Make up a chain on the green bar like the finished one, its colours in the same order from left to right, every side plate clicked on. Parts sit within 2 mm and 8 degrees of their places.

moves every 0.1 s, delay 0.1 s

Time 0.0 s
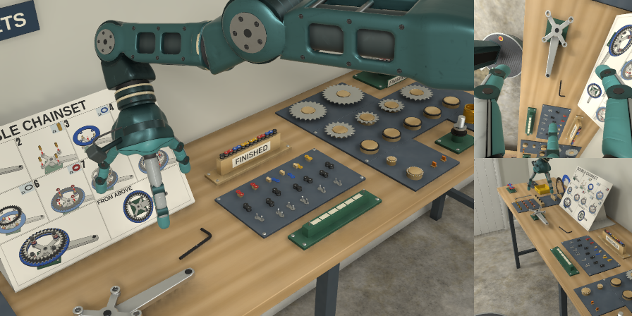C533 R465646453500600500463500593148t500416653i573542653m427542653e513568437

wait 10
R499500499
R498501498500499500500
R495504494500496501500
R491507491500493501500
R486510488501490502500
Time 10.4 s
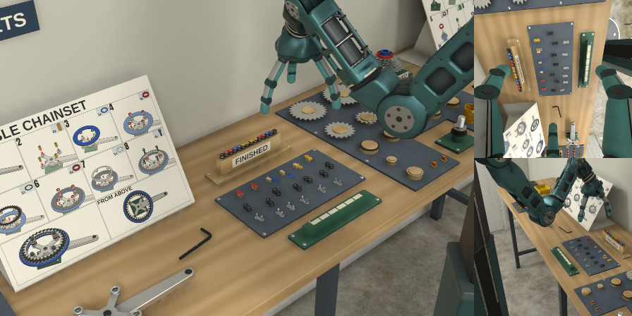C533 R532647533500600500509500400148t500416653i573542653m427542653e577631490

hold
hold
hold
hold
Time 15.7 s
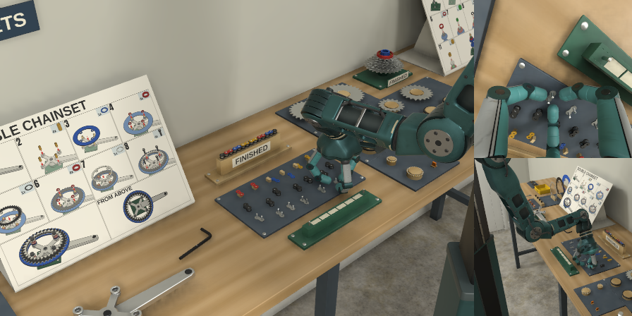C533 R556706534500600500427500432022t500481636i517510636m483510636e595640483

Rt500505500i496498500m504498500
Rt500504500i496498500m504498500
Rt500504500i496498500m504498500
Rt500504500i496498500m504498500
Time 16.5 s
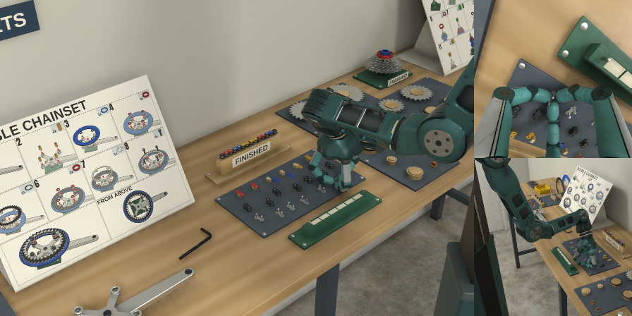C533 R556707534500600500427500432012t500486636i513507636m487507636e595640483

Rt500501499
hold
hold
R500499501
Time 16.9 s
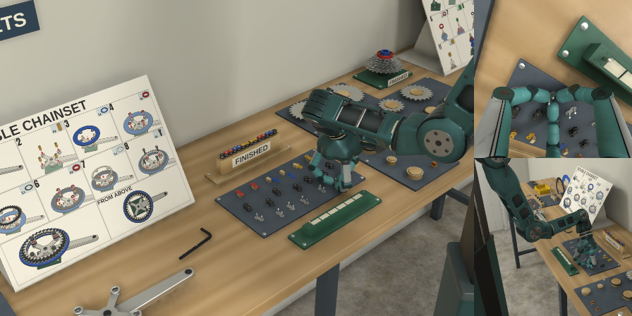C533 R556707534500600500427500432012t500486636i513507636m487507636e595640483

R500496501
R500492500500498500500
R501488497500495500500
R503486493500488500500
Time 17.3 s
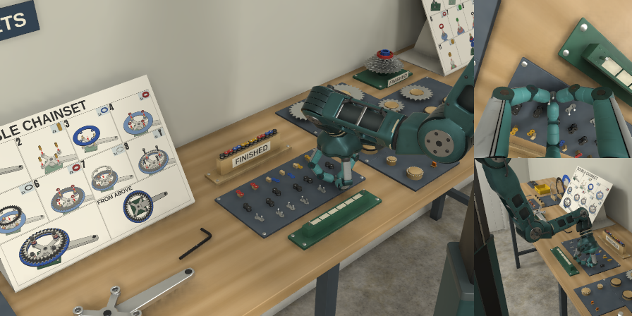C533 R556704534500600500428500430012t500486636i513507636m487507636e595640483

R505485490500479500500
R507486485500468500500
R508488481500459500500
R510491478500452500500
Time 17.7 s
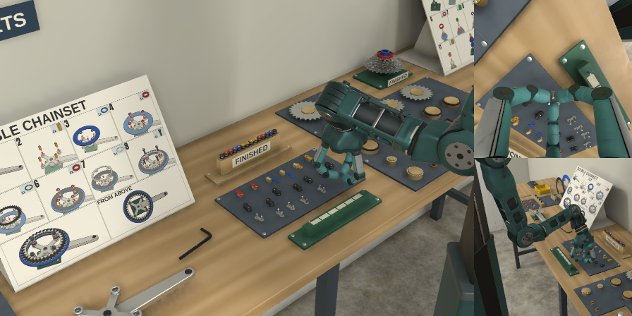C533 R558698529500600500459500409012t500486636i513507636m487507636e602642476

R511494477500449500500
R510497477500450500500
R509499479500454501500
R508501483500462501500
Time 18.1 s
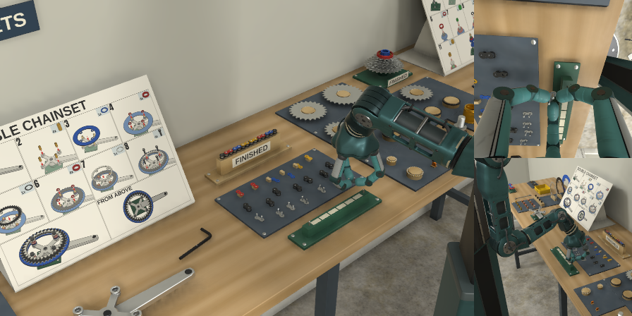C533 R563696518500600500538500407012t500486636i513507636m487507636e622643462

R506502488500472500500
R504504493500482500500
R502506497500491500500
R501507498500496500500
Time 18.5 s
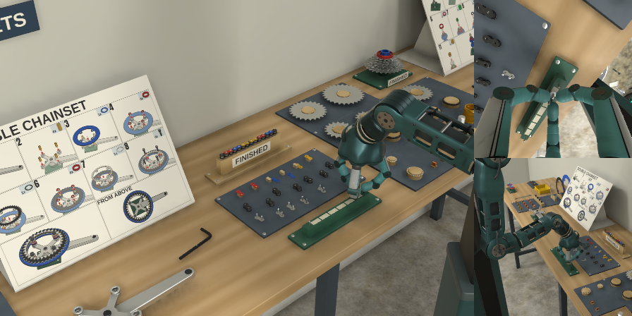C533 R564697515500600500563500422012t500486636i513507636m487507636e626643459

R500506499
hold
R500501500
hold
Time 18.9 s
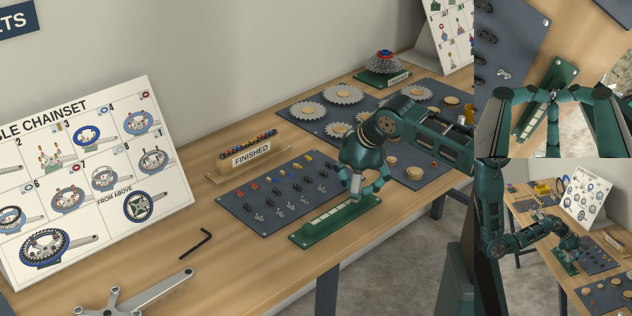C533 R564699514500600500564500423012t500486636i513507636m487507636e626643458

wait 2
R500501500
R500503499500501500500
R501503499
R501502499
R500501500
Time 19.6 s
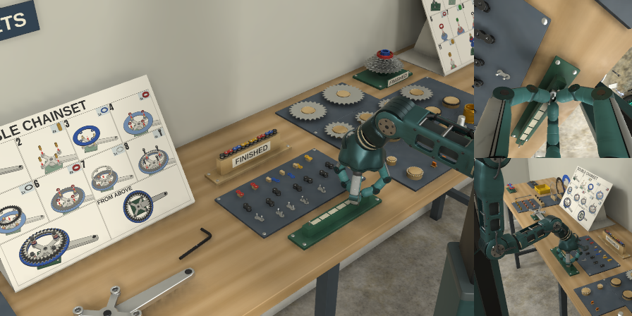C533 R565700514500600500564500423012t500486636i513507636m487507636e626643458

hold
Rt500502499i499498499m501498499
hold
Ri499499499m501499499
Rt500501500i500499500m500499500
Rt500499500i501500500m499500500
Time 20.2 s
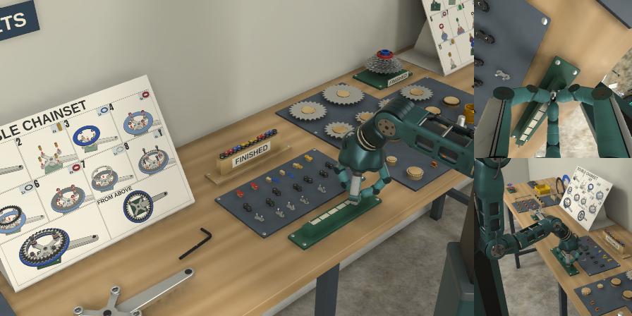C533 R565700514500600500564500423012t500486636i513507636m487507636e626643458

R501500499t500498500i501501500m499501500
R501499499
R502499498
R502499497t500499500
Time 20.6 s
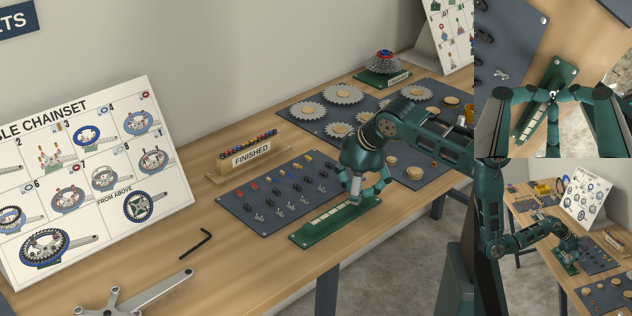C533 R565700514500600500563500423015t500484636i514508636m487508636e627643458

R501501498
R501503499m499500500
R500503499
R500502498
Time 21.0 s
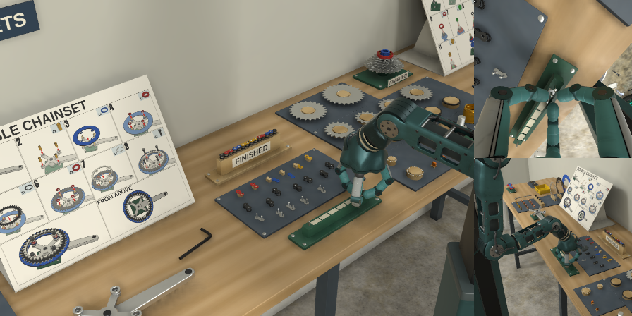C533 R565700513500600500563500423015t500484636i514508636m486508636e627642457

R500502497t500499501i501500501
R501501496m499500501
hold
hold
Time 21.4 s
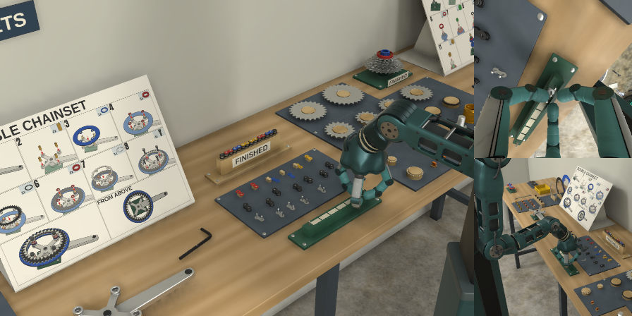C533 R565700512500600501563501423016t500483636i514508636m486508636e628642457

R500500501t500500501
R499499502
R499499502
Rt500500501
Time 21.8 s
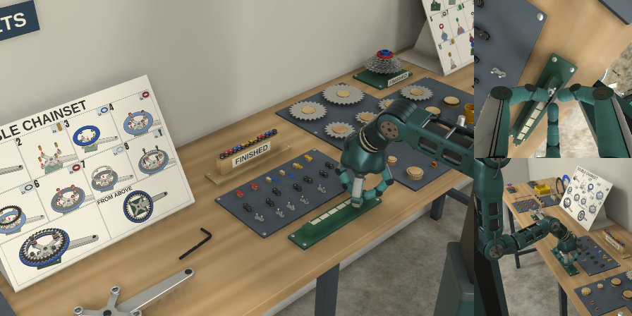C533 R565700513500600500563500423017t500483637i514508637m486508637e627642457

hold
Rt500500499
Rt500497500i502501500m498501500
R500498500i503502500m497502500
R500496500t500497500
R500493500
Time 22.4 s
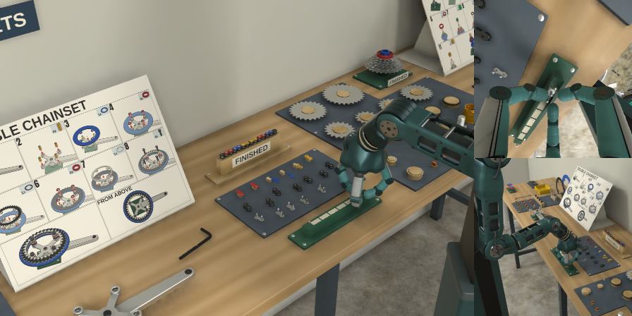C533 R565699513500600500563500423021t500481637i516509637m484509637e627642457

R500492500
R499493501500503500500
R497495503500508500500
R493497506500516500500
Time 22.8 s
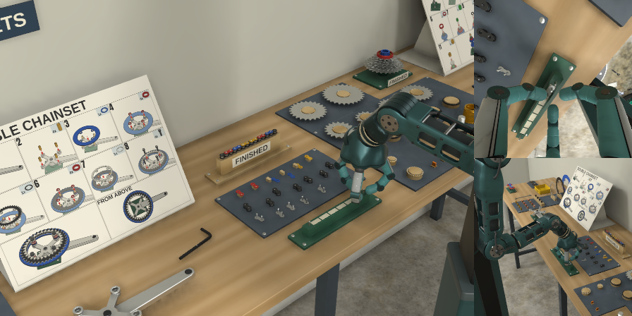C533 R565697513500600500562500422023t500480636i517510637m483510637e627642458

R489499508500525500500
R485501511500534500500
R482502514500542500500
R480503516500549500500
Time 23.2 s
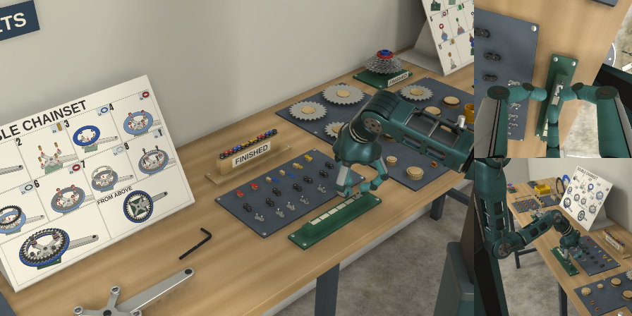C533 R561696516500600500532500405024t500480636i517510637m483510637e621644463

R479504517500552500500
R478506517500551500500
R480508515500548500500
R484508513500540500500
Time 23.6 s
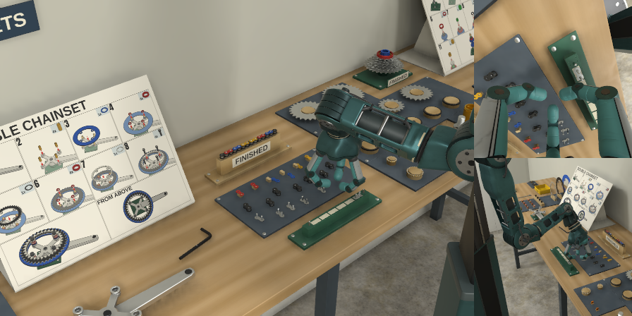C533 R552698523500600500459500409024t500480636i517510637m483510637e602642474

R487507511500532500500
R491506507500522500500
R495504504500514500500
R498503502500507500500
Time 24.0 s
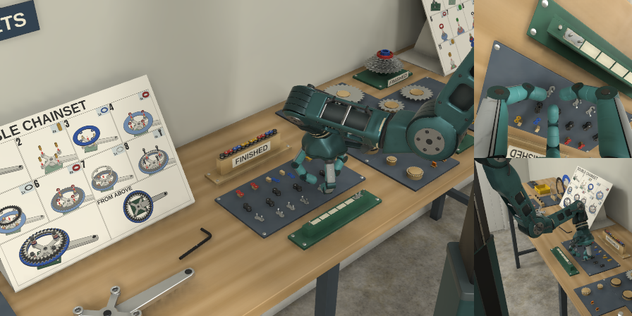C533 R546702528500600500420500440024t500480636i517510637m483510637e588637484

hold
hold
hold
hold
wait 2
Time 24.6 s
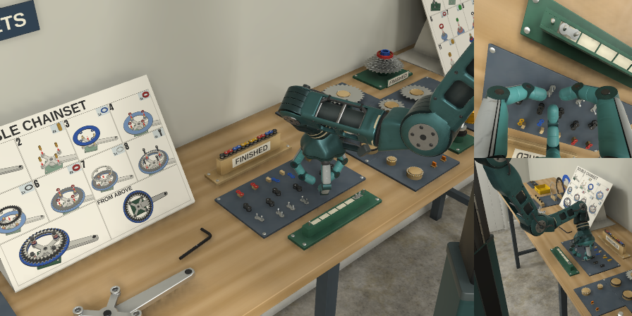C533 R546702528500600500417500444024t500480636i517510637m483510637e587637484

R500503500
R500507500500499500500
R500509500
R500509500
R500507500
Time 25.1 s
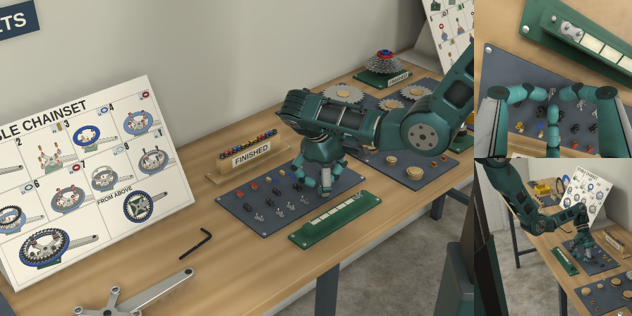C533 R546705528500600500418500443024t500480636i517510637m483510637e587637484

R501504500
hold
hold
Rt500506500i496498500m504497500
R500501500
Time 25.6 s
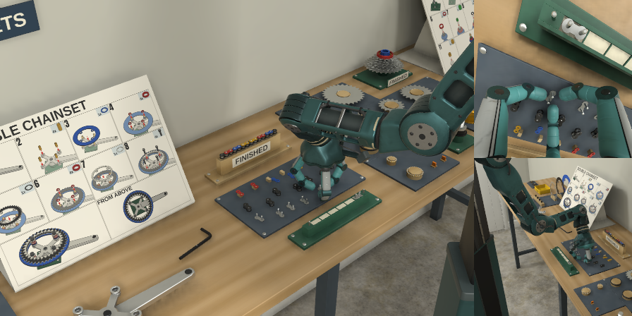C533 R546706528500600500418500443023t500480636i517510636m483510636e587637484

Ri496498500
Rt500504500i496498500m504498500
Rt500504500i496498500m504498500
Ri496498500m504498500
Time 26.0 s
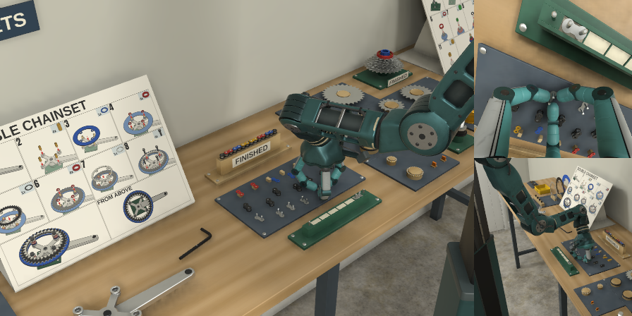C533 R546707528500600500418500443013t500486636i513507636m487508636e587637484

Rt500500498i498499498m502499498
Rt500501498i497498497m503498497
hold
Ri498499499m502499499
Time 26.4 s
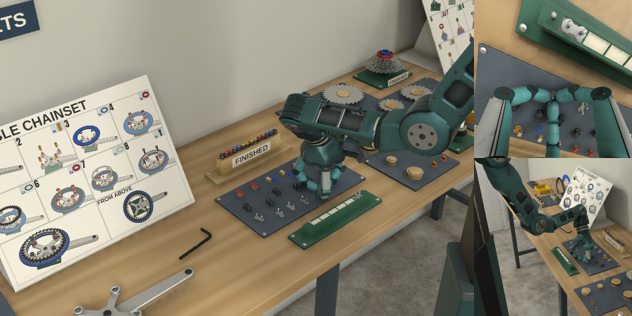C533 R546707528500600500418500443012t500486636i512507636m488507636e587637484

hold
hold
R500499500
R500497500
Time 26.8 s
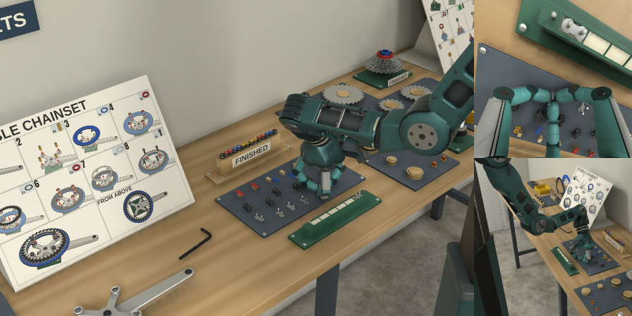C533 R546706528500600500418500443012t500486636i512507636m488507636e587637484

R501492500500498500500
R502488499500495500500
R503487495500489500500
R505487492500481500500
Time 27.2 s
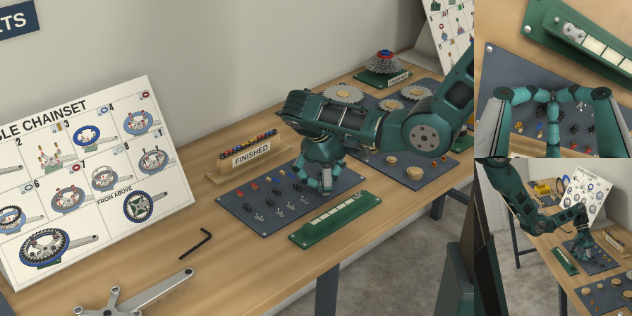C533 R546704528500600500420500440012t500486636i512507636m488507636e588637484

R509487489500471500500
R511488485500462500500
R514491482500455500500
R515493481500450500500
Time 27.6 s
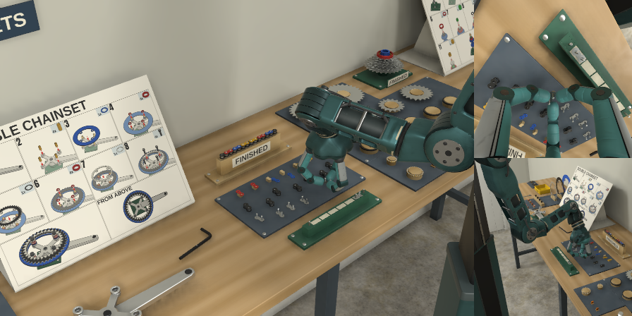C533 R550698522500600500458500409012t500486636i512507636m488507636e603643474

R516496480500448500500
R515498481500450500500
R513500484500456500500
R511500487500463500500
